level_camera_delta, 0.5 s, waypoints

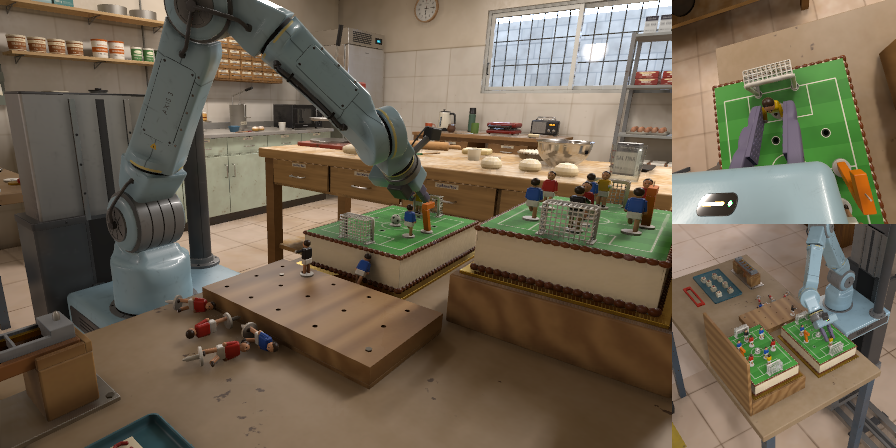R 172 173 836, 53 64 56, 74 -2 -67, 22. Base. Camera 286, 0 27 96, 100 -1 0

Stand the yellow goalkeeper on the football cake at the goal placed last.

R500507500500500500490 B500500500
